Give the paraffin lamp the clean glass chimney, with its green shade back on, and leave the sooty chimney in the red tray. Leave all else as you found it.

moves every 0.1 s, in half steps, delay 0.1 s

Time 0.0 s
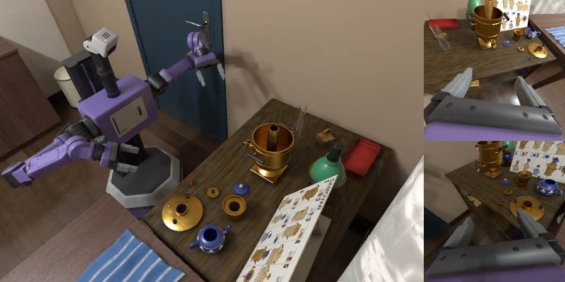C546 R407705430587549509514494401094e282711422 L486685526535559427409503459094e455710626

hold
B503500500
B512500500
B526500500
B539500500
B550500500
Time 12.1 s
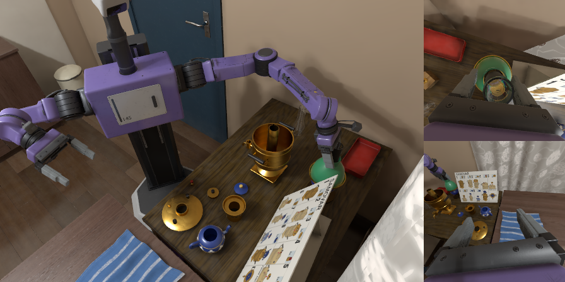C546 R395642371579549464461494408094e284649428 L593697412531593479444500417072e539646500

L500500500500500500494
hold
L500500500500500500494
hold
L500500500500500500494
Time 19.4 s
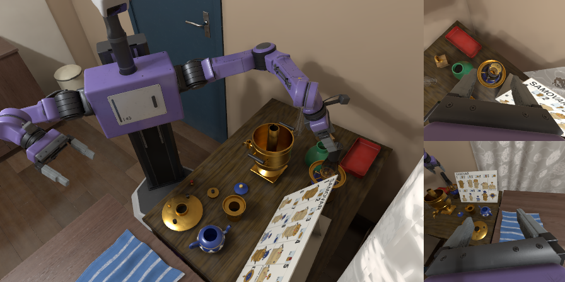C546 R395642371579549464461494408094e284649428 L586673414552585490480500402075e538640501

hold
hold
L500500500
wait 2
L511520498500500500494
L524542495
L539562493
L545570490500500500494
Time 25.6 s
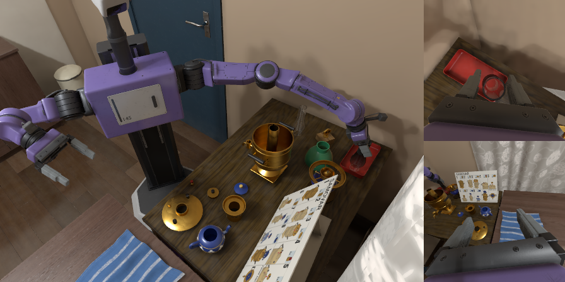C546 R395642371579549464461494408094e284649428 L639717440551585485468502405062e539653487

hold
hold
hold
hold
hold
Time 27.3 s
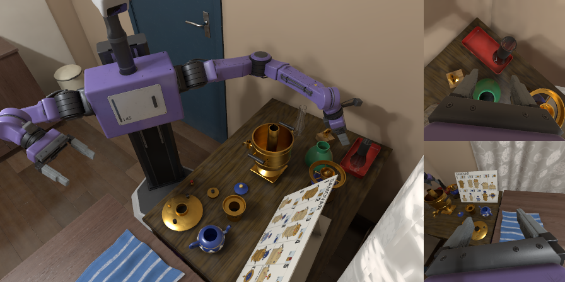C546 R395642371579549464461494408094e284649428 L612706453547588495491499400070e534664524

L396488612499448514500
L404488621500448516500
L413486626500450516500
L423486631500452516500
L434486631501456513500
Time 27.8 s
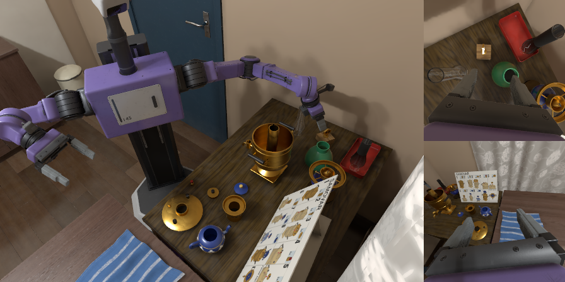C546 R395642371579549464461494408094e284649428 L593704472540591507521498402073e526673536

L447486628502464511500
L464492611502476509500
L480498586502486506500
L492502555
hold
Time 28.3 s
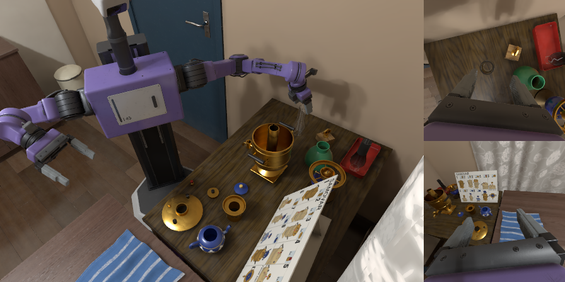C546 R395642371579549464461494408094e284649428 L583702494532594514542499409073e515676548

hold
hold
L498500501
hold
hold
L504522505500500500494
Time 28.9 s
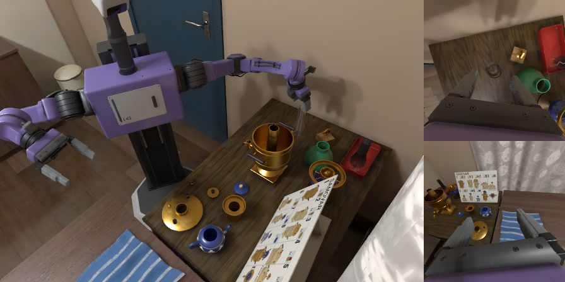C546 R395642371579549464461494408094e284649428 L583702498531594515543500410073e513677549

L509546508e489528496
L518570511498500501494e485538495
L523578512e485540492
L523574512500500500494e486532493
L519564510e489526494
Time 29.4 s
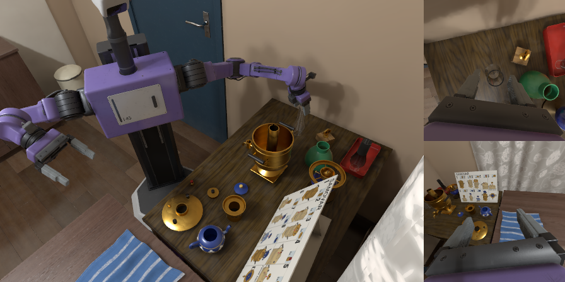C546 R395642371579549464461494408094e284649428 L586712500530594515544500410055e511681548

L511542506
L505522503
hold
L501502502500500500494
L500500500
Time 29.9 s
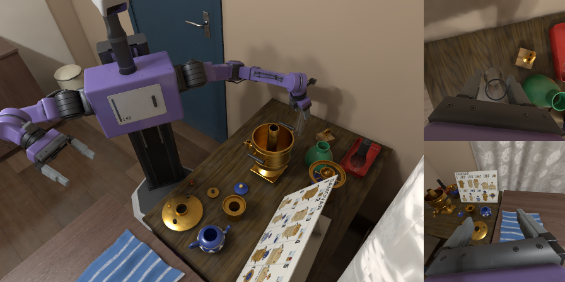C546 R395642371579549464461494408094e284649428 L588719501531594515544500410049e510684547

L500500500500500500494
hold
L500500500500500500494
hold
L500500500500500500494
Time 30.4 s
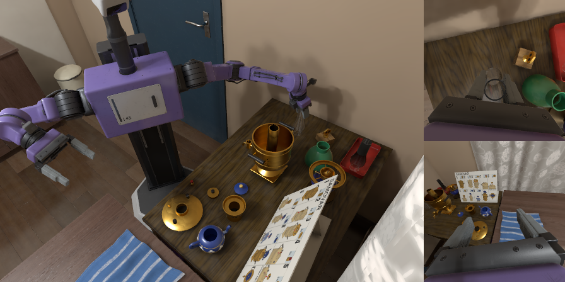C546 R395642371579549464461494408094e284649428 L588719501531594515544500410037e510684547

hold
L500500500500500500494
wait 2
L500476497
L501450492499502498500
L502418472499508498500
L502400448500516500500e544460480
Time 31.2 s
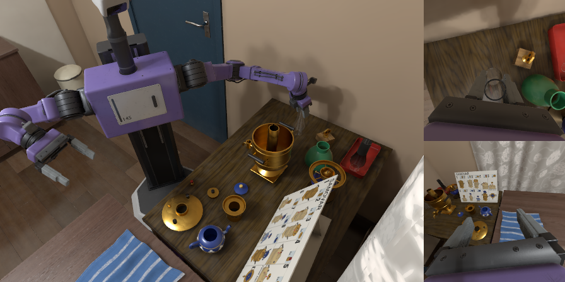C546 R395642371579549464461494408094e284649428 L588716500531594515543500410037e511683547

L504398419500528500500e558456466
L507406398500536500500e561458455
L508420387500544500500
L507428380500548500500
L507436377500550500500
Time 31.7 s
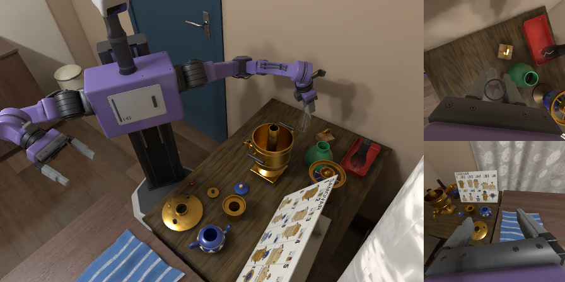C546 R395642371579549464461494408094e284649428 L589698486533594509527500404037e521675542

L506440373499550498500
L506446370499550498500
L506450370499550498500
L505454369500550500500
L507458367499550498500
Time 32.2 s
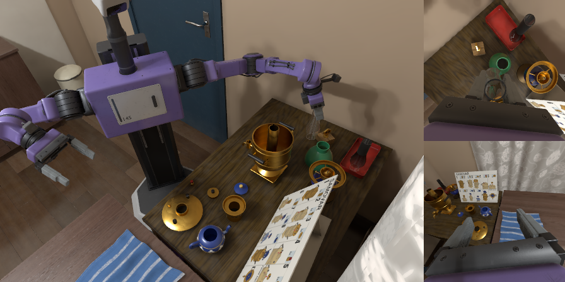C546 R395642371579549464461494408094e284649428 L590687461534594498493500400037e531665529

L505462366499550498500
L507466364497550500500
L505470363497548500500
L507478362497546500500
L507490367499538498500
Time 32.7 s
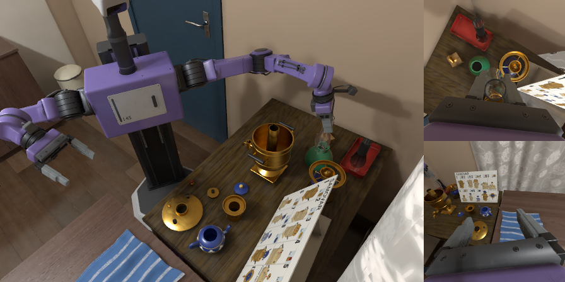C546 R395642371579549464461494408094e284649428 L592679432530594486458500409037e539649510

L506504378499528498500
L504522410499516498500
L503532442499508498500
L503530473
hold
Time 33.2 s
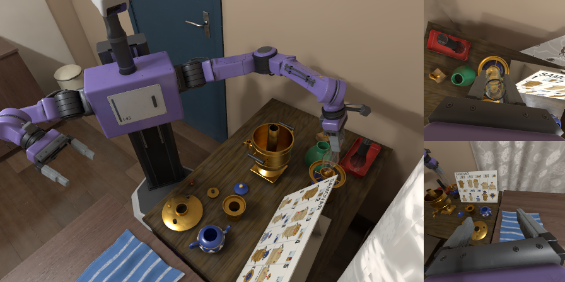C546 R395643371579549464461494408094e284649428 L593681413528594481444500417037e539642497

hold
hold
hold
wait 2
L500502500
L501504502
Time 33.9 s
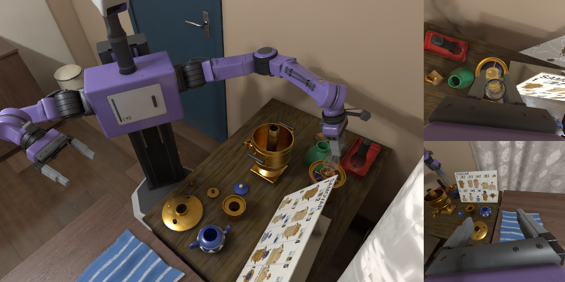C546 R395642371579549464461494408094e284649428 L593683412528594481444500417037e539643496

L501510502
L501512502
L501514502
L501514502
L498514501
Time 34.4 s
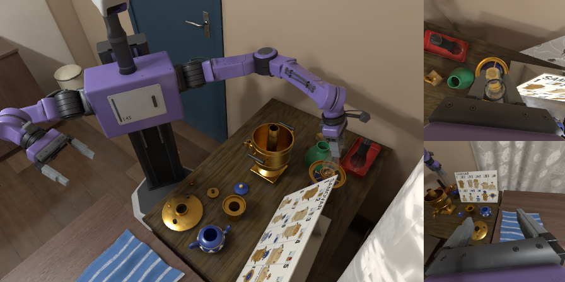C546 R395642371579549464461494408094e284649428 L594685412528594481444500417037e539643496

L498516501
L498516501
L500516500
L500514500
L500512500
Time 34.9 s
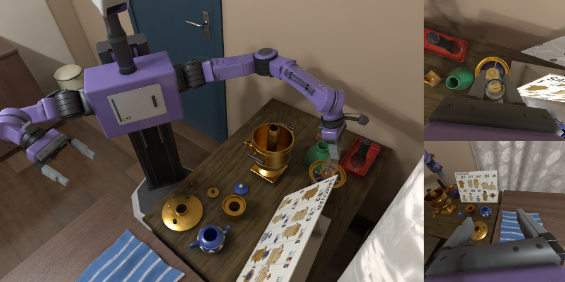C546 R395642371579549464461494408094e284649428 L594688412528594481444500417037e539644497

hold
hold
hold
L500502500
hold
L500500500
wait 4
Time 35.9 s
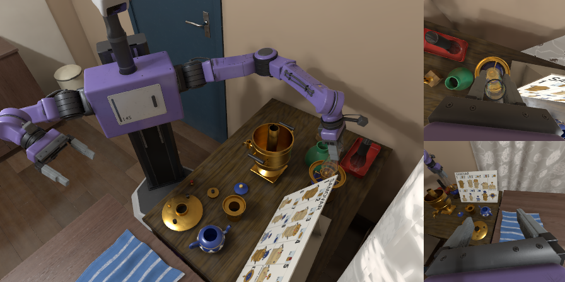C546 R395642371579549464461494408094e284649428 L594689412528594481444500417037e539644497

hold
hold
hold
L500500500500500500525
hold
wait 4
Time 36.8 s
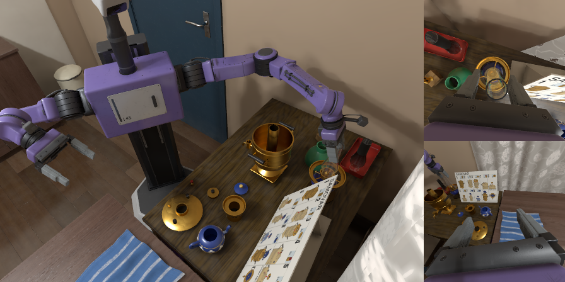C546 R395642371579549464461494408094e284649428 L594689412528594481444500417062e539644497

hold
hold
hold
L495484504
L488470508
L476466515
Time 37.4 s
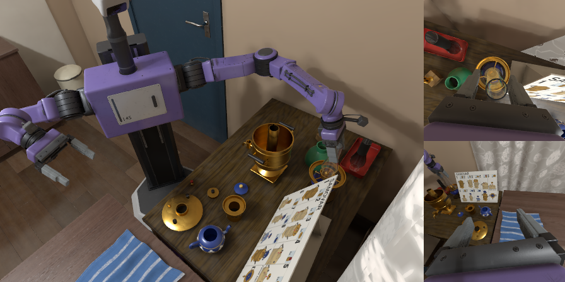C546 R395642371579549464461494408094e284649428 L594689412528594481444500417062e539644497

L463476524500498500504
L443496541500494500500
L426516559500490500505
L419532578500482500500
L421544592499478498505
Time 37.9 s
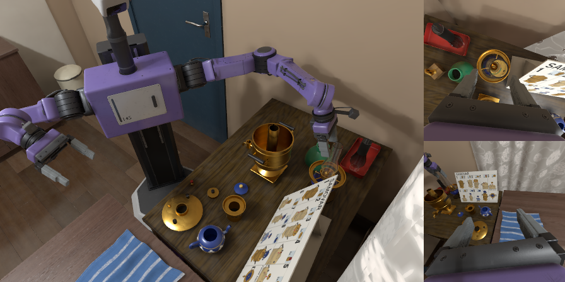C546 R395642371579549464461494408094e284649428 L586686418529594481446500416071e539647505

L439554603499474498500
L462560609499472498505
L498566610500472500500
L529568607502472499500
L561568598502472499500
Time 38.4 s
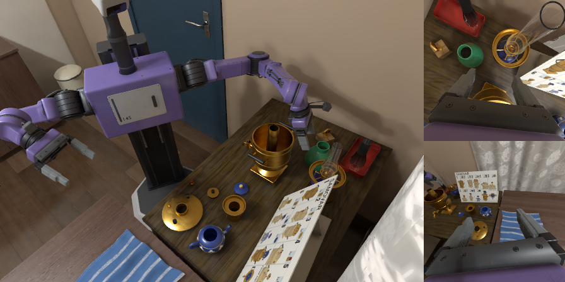C546 R395642371579549464461494408094e284649428 L575695437533593485460499408081e534662524

L581566584502472499500
L592564566500476500500
L593562549499480498503
L577556531
L557548517500494497500
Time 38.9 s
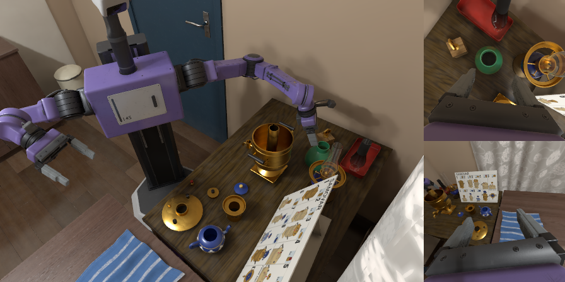C546 R395642371579549464461494408094e284649428 L589708453535593491477499403084e530668531

L532532507
hold
hold
hold
hold
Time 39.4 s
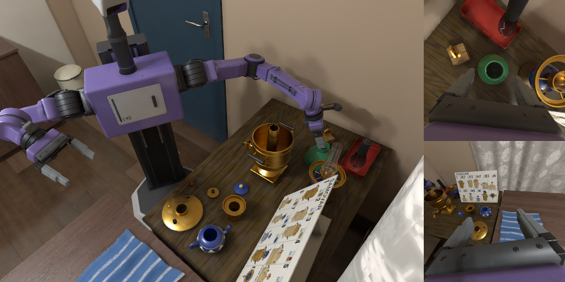C546 R395642371579549464461494408094e284649428 L596715455537593492479500402084e531668530

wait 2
L506516498500498500494
L513532497
L519550494500500500494
L522556494500500500500
L520554496
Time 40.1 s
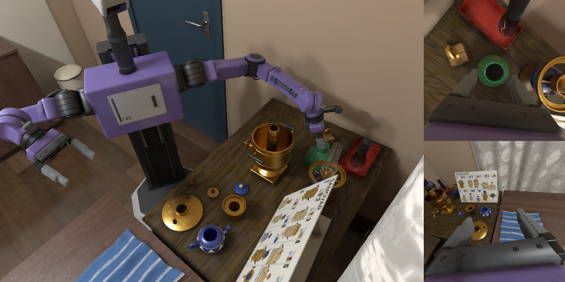C546 R395642371579549464461494408094e284649428 L598718454537593492480500402072e531667529

L517544496
L511528498
hold
hold
L500500500500500500494
